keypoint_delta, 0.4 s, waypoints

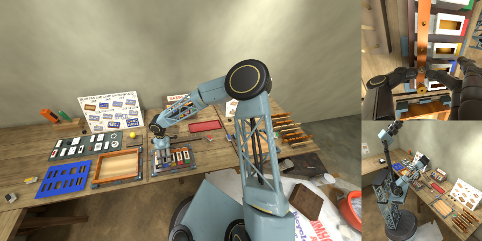R -115 811 346, 3 98 -18, 17 -18 -97, 16, tips 0 -21 158, 30 95 176, 0 18 159, -30 95 176. Base. Head 35 52. Camera 863, 0 79 61, 100 0 0

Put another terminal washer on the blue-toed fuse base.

R501492499497501506499500497t500499500i500500500m500503501r500500500 E499500
